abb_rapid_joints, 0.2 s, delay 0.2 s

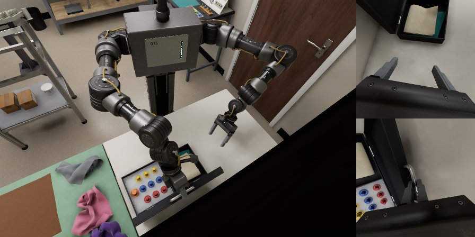R joints 101 9 -104 55 -54 0 34, 787 -95 1105, 54 21 -81, 79 20 58, 10. L joints 94 45 -116 115 -32 -14 71, 540 176 959, 35 -47 -81, -94 -24 -26, 90. Torso joints 789. Base. Camera 907 -182 1835, -52 18 -84, 26 96 5
T_ROB_R: MoveAbsJ [101.4,9.4,-103.9,54.7,-54.4,0.3,33.7], vmax, fine, tool0;
T_ROB_R: g_MoveTo 9.8;
T_ROB_L: MoveAbsJ [94.4,45.3,-116.5,114.9,-31.6,-13.5,71.0], vmax, fine, tool0;
T_ROB_L: g_MoveTo 90.2;
Set_torso [789.5];
Set_base [0.0,0.0,0.0];

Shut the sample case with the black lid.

T_ROB_R: MoveAbsJ [102.5,15.6,-101.4,69.0,-55.7,-6.6,39.0], vmax, fine, tool0;
T_ROB_R: g_MoveTo 7.1;
T_ROB_L: MoveAbsJ [94.4,45.4,-116.5,115.2,-31.6,-13.8,71.1], vmax, fine, tool0;
